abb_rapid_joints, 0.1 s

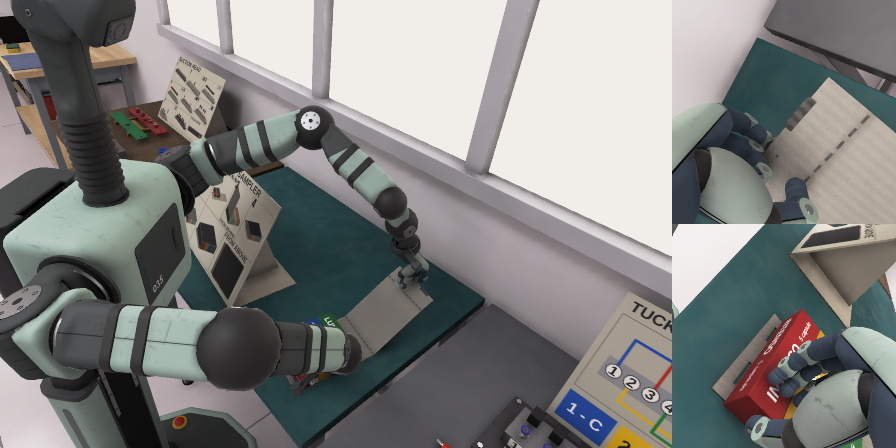R joints 109 10 39 96 8 -37 -118, 393 2 909, -1 1 -100, -60 80 2, 27, tips 13 20 104, 18 60 105, 4 59 105, -10 60 102. L joints 115 20 38 77 54 -13 4, 587 237 966, -23 -19 -95, -76 -58 30, 9, tips 15 -26 91, 14 -60 93, 5 -36 61, -9 -34 56. Torso joints 791. Base. Camera 486 -536 1689, -8 81 -59, 99 14 6
T_ROB_R: MoveAbsJ [108.8,10.3,39.2,95.8,7.5,-37.3,-118.5], vmax, fine, tool0;
T_ROB_R: g_MoveTo 27.2;
T_ROB_R: Set_thumb [12.8,19.7,104.2];
T_ROB_R: Set_index [17.9,59.5,105.2];
T_ROB_R: Set_middle [3.6,59.5,105.1];
T_ROB_R: Set_ring [-10.4,59.9,102.3];
T_ROB_L: MoveAbsJ [115.4,19.8,38.3,76.9,53.8,-12.6,4.2], vmax, fine, tool0;
T_ROB_L: g_MoveTo 9.3;
T_ROB_L: Set_thumb [14.8,-26.2,90.6];
T_ROB_L: Set_index [13.6,-60.0,93.4];
T_ROB_L: Set_middle [5.2,-36.1,61.3];
T_ROB_L: Set_ring [-8.5,-34.1,55.8];
Set_torso [791.0];
Set_base [0.0,0.0,0.0];

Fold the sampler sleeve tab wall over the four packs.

T_ROB_R: MoveAbsJ [108.4,9.9,38.7,95.6,7.8,-36.7,-118.7], vmax, fine, tool0;
T_ROB_R: g_MoveTo 27.9;
T_ROB_R: Set_thumb [12.9,19.6,104.2];
T_ROB_R: Set_index [17.8,59.1,105.4];
T_ROB_R: Set_middle [4.1,60.7,106.1];
T_ROB_R: Set_ring [-10.4,60.5,102.3];
T_ROB_L: MoveAbsJ [116.7,19.9,38.6,78.0,54.7,-13.3,4.5], vmax, fine, tool0;
T_ROB_L: g_MoveTo 7.2;
T_ROB_L: Set_thumb [15.1,-26.6,90.6];
T_ROB_L: Set_index [14.0,-56.2,91.4];
T_ROB_L: Set_middle [5.1,-36.2,62.7];
T_ROB_L: Set_ring [-7.7,-34.1,55.4];
